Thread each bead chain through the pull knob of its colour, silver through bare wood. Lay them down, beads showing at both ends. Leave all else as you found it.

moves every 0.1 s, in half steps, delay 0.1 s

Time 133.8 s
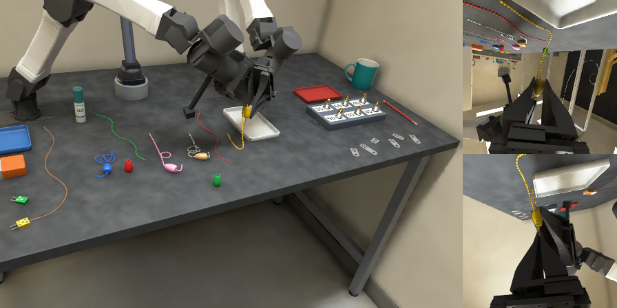C535 R525618466568556548446493584009 L526623472458535416588495453019

hold
R494498495500502500500
R481494488500508502500
R454486473500520504500 L500500496503504492500
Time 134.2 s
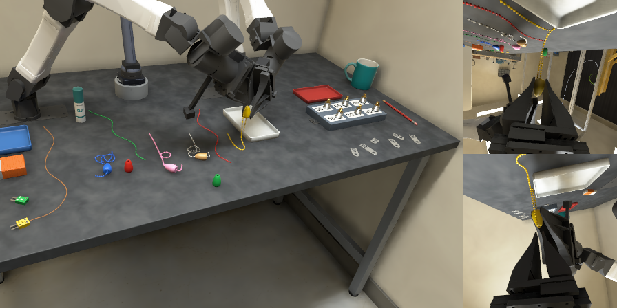C535 R524618465568556547447493585009 L526623472458535416588495453019

R424482456499534506500 L503502494510510481500
R389488443499546510500 L507510495524516462500
R360502436498556516500 L506518497540526444500
R338512432498564518503 L508528499553534427500
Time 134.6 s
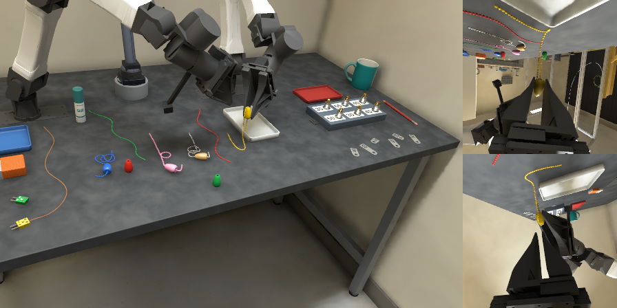C535 R508616457574559531468492594009 L527624471459549423583485446019

R326520427498570518500 L510534501560540415500
R323526422498570518500 L508542503563542410500
R323530420500570518500 L508546505565542410500
R323532422500570520505 L507550507565542410500
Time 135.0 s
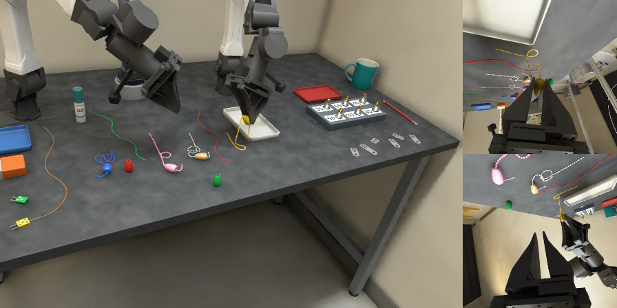C535 R477620443574568496512492599012 L528630470483589457554472421019

R324532429502570520500 L507552509565542414500
R335530436502566518500 L510552501558540421500
R355528444504558517500 L517544488547534434500
R385532459505548515505 L525536474533524451500
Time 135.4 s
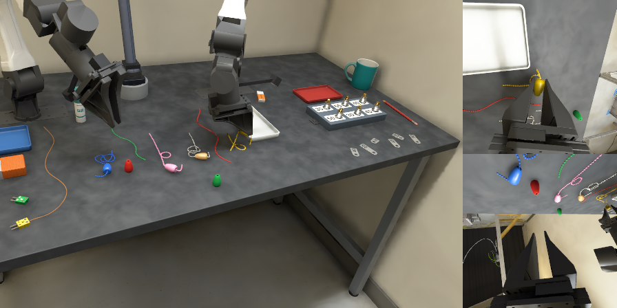C535 R446625429558574466554496584017 L530640471528596493519487403019

R420544476505540513500 L528530465521514470500
R450548493503528510500 L526524462
R476538500501518506500 L524520464505504494500
R492520499500510502500 L521514470
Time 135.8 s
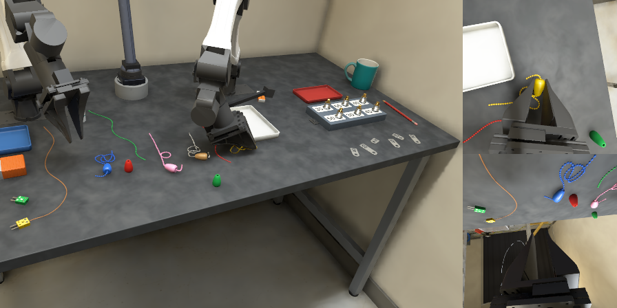C535 R433632424543579456572500570022 L534646464544590501509496401019

L514508479
L509502489
hold
hold
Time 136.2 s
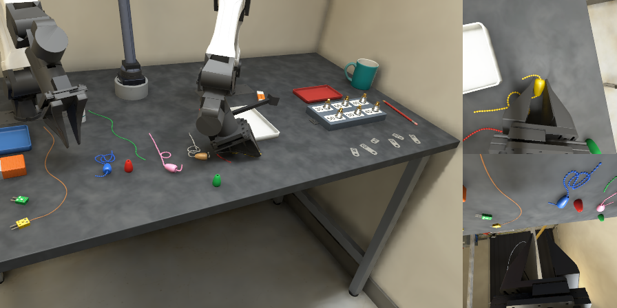C535 R432634425542579455573500568022 L536647461545589501509497400019

hold
L502502496
L502504496
L502504498
L504504498
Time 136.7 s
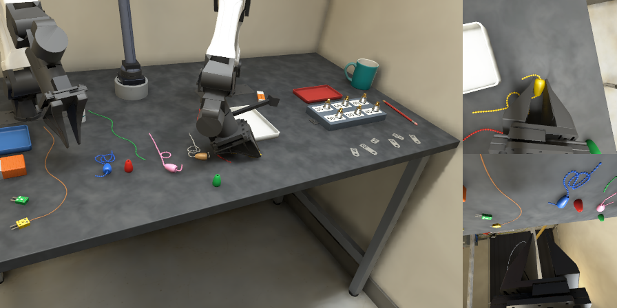C535 R432634425542579455573500568022 L536648461545589501509497400019

hold
hold
hold
L502502498500500498522
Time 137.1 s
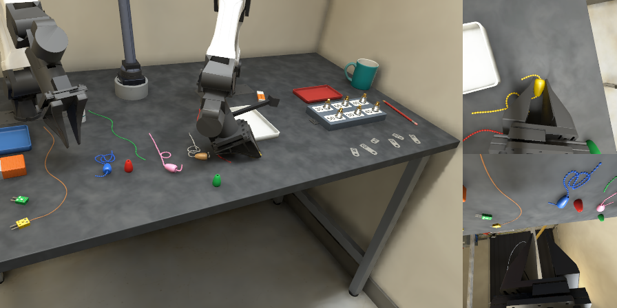C535 R432634425542579455573500568022 L537648461545589501509497400021

hold
hold
L502500498
L500490498
L498474500
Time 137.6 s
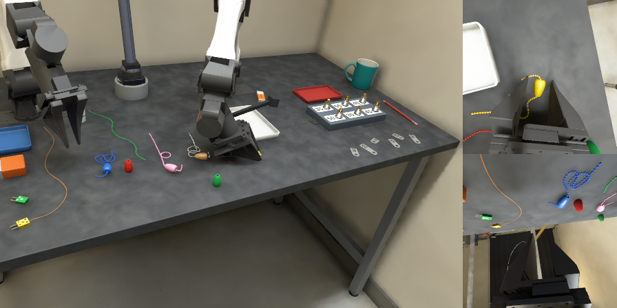C535 R432634425542579455573500568022 L536648461545589501509497400041

L482452494495496506500
L453434485490488517500
L412438473482478536500
L373456462477466552500
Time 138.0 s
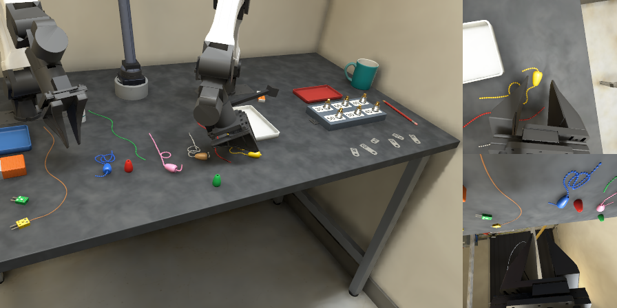C535 R432634425542579455573500568022 L528638458535594498516492402041

L346472453472458564500
L330482447469456569500
L326488447469456571500
L329492445469456571500
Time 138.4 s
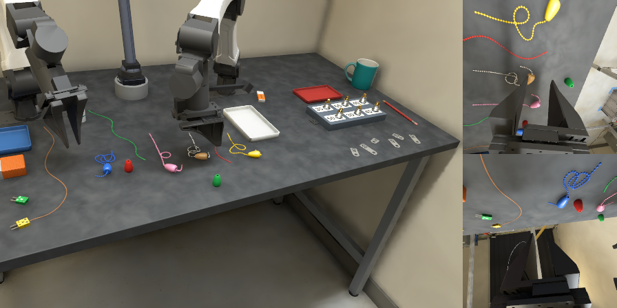C535 R432634425542579455573500568022 L494633448490598480550488414041

L335496444469458569500
L348494449472460564500
L370496457474466556500
L397502466479472546500
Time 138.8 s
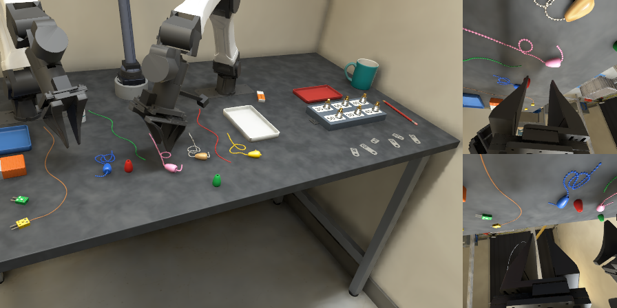C535 R432634425542579455573500568022 L468633439462583458573499431041

L426510477485480535500
L455510486490488521500
L477506494495494512500
hold
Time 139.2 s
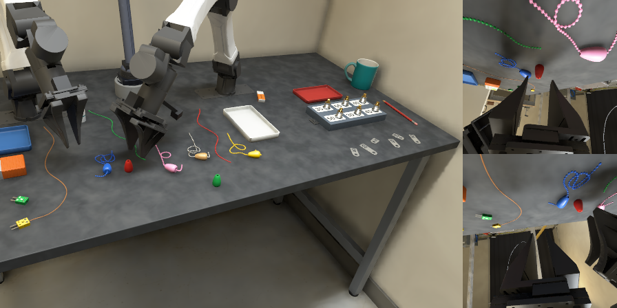C535 R432634425542579455573500568022 L460635437456575451577505437041

L496498500498500504500
hold
hold
L493510493498500502497
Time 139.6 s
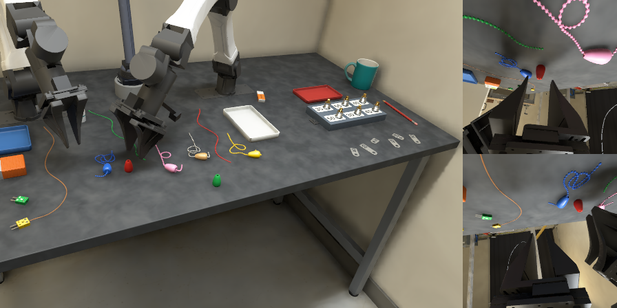C535 R432634425542579455573500568022 L460636437455575451577505437041

L489526487496500504495
L488540481495500506500
L486544483
L485536485498500504500
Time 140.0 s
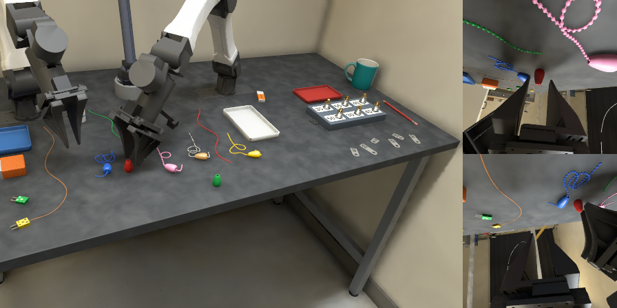C535 R432634425542579455573500568022 L458642434454572449577505437036

L489526489
hold
hold
L496504498500500502482
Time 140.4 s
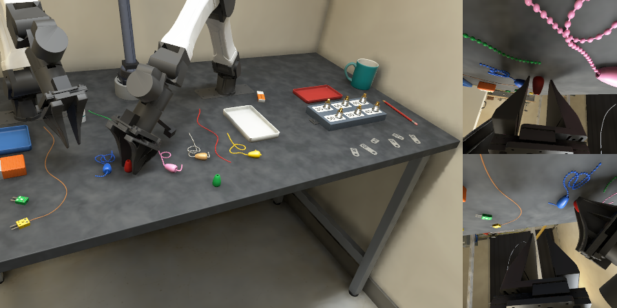C535 R432634425542579455573500568022 L457644432453572448577505437036

hold
hold
L498504502502502502497
hold
hold
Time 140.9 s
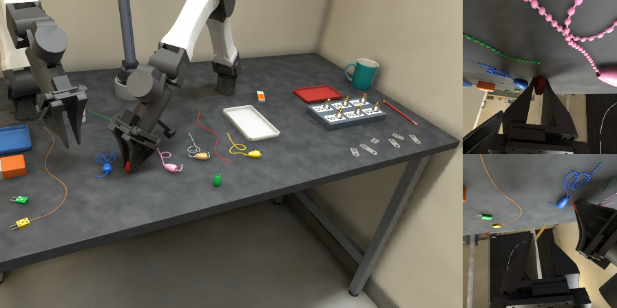C535 R432634425542579455573500568022 L457644432453571448577505437019

R502500500 L498492502502500500496
L498478502502500500508
L506454505
L521436510500500500500
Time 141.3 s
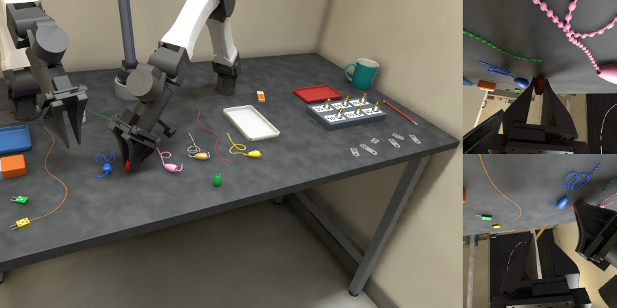C535 R432634425542579455573500568022 L457642432453572449577505437019

L554438525
R502500500 L591454539
R513500507498504502500 L614478551500500498500
R531500515498506502500 L619496556500500496500
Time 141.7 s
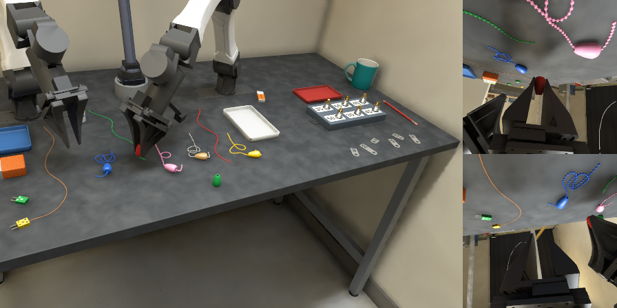C535 R432634425542579455573500568022 L469632437453571448578505437019

R562502526496510504500 L627506561511502487500
R591504539495514506500 L629510561524504476500
R620500552493518505500 L631512561538506465500
R637496562491520505500 L631510559546504458500
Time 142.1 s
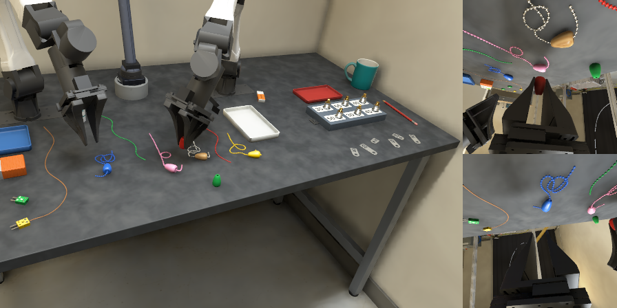C535 R445635431536580451577504564022 L493633447461581456577502437019

R646498568494522503500 L631510561551504455500
R651504575494522503500 L632508565553506453500
R651508575496524504500 L634504565553506451500
R650512573496522504500 L636502564553506451500
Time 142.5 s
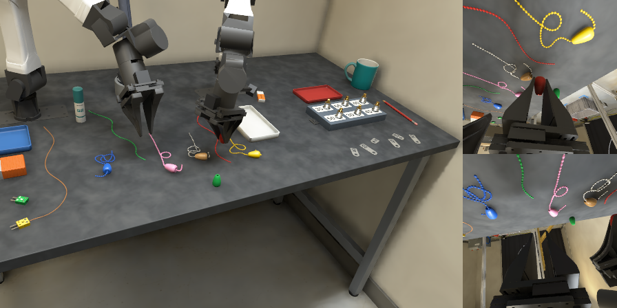C535 R472634443528578444585508553022 L517635458487598485576500434019

R642510570498520504500 L636502566553506451500
R626510565498518504500 L634504565553506453500
R599516554498516502500 L630504565551506455500
R576526542498512502500 L627506563548506456500
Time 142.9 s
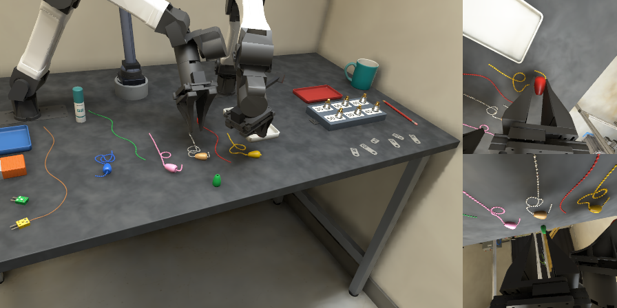C535 R498634455519577439590510542022 L543636469519597518573499432019

R545528529500508502500 L615512555533504469500
R527522517500506502500 L604522546518502484500
R511512507 L571540535
L542554522
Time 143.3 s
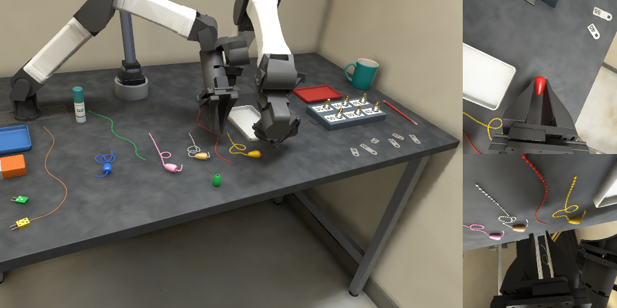C535 R507639460515577438592511537022 L563639479535587535571499430019

L517552512
L508544505
L502530502
L500518502500502498539
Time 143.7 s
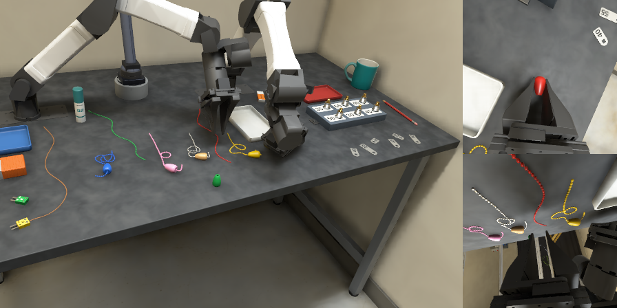C535 R507639460515577438592511537022 L566648481535587535572499430019

hold
hold
hold
L505502490496502500500
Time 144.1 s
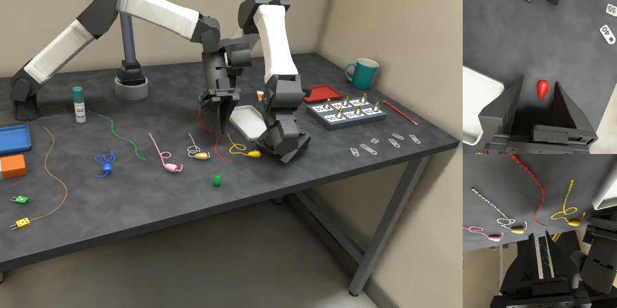C535 R507639460515577438592511537022 L566649482535586536572500430058

L503498486491502505500
L502494482487502509500
L502494484487502507500
hold
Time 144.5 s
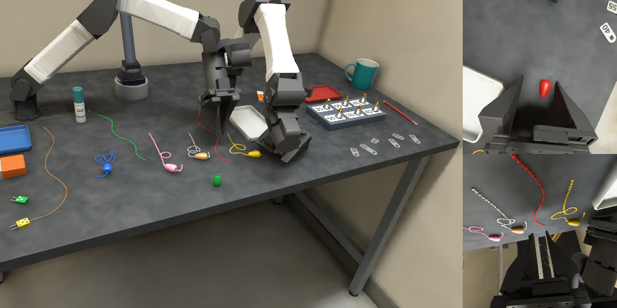C535 R507639460515577438592511537022 L566648481533589533571500430058

hold
L500500498498500502500
hold
hold
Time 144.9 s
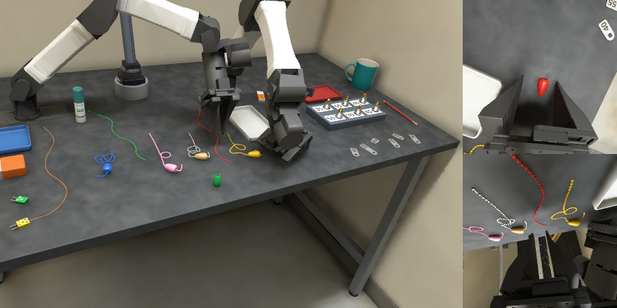C535 R507639460515577438592511537022 L566648480532589531571499430058

hold
hold
hold
hold
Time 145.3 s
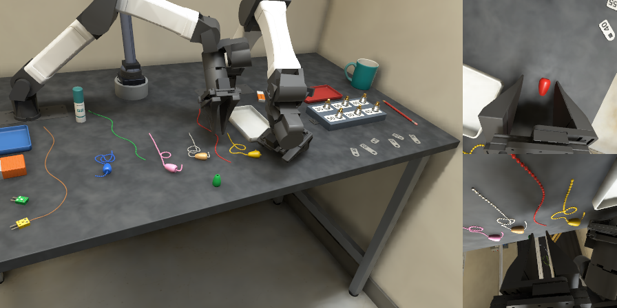C535 R507639460515577438592511537022 L566648480532589531571499430058

hold
hold
hold
hold
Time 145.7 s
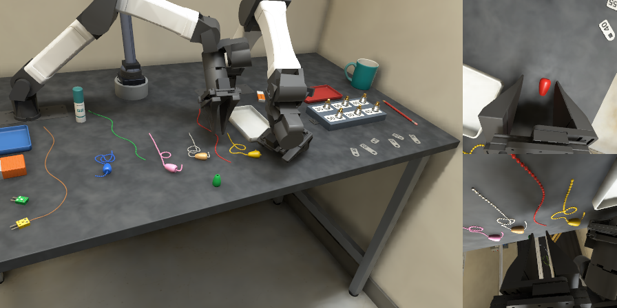C535 R507639460515577438592511537022 L566648480532589531571499430058

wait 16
L503500492
L505498488
L507500487
L507500491
